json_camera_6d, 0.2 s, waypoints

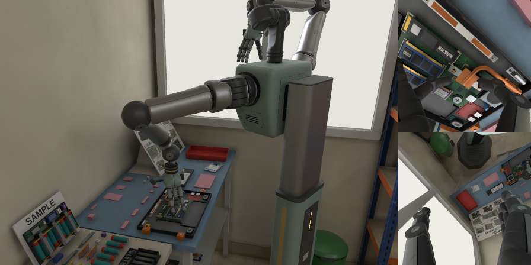R 255 -362 1575, 0 94 33, -70 24 -67, 126, tips 0 -75 145, 23 74 147, 0 74 147, -23 74 147. L -118 306 1443, 0 95 33, -33 -31 89, 44, tips 0 32 129, 23 -103 129, 0 -30 130, -23 -103 129. Base. Camera 790, 0 -94 -34
{"right": {"position": [0.255, -0.362, 1.575], "rotation": [0.710, 0.236, -0.663, -0.704, 0.236, -0.670], "gripper": 0.126, "thumb": [0.000, -0.075, 0.145], "index": [0.023, 0.074, 0.147], "middle": [0.000, 0.074, 0.147], "ring": [-0.023, 0.074, 0.147]}, "left": {"position": [-0.118, 0.306, 1.443], "rotation": [-0.943, 0.110, -0.313, -0.332, -0.306, 0.892], "gripper": 0.044, "thumb": [0.000, 0.032, 0.129], "index": [0.023, -0.103, 0.129], "middle": [0.000, -0.030, 0.130], "ring": [-0.023, -0.103, 0.129]}, "base": [0.000, 0.000, 0.000]}

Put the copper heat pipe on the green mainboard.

{"right": {"position": [0.255, -0.362, 1.575], "rotation": [0.710, 0.235, -0.664, -0.704, 0.235, -0.670], "gripper": 0.126, "thumb": [0.000, -0.075, 0.145], "index": [0.023, 0.074, 0.147], "middle": [0.000, 0.074, 0.147], "ring": [-0.023, 0.074, 0.147]}, "left": {"position": [-0.120, 0.302, 1.444], "rotation": [-0.943, 0.110, -0.314, -0.332, -0.306, 0.892], "gripper": 0.044, "thumb": [0.000, 0.031, 0.129], "index": [0.023, -0.102, 0.129], "middle": [0.000, -0.031, 0.130], "ring": [-0.023, -0.102, 0.129]}, "base": [0.000, 0.000, 0.000]}
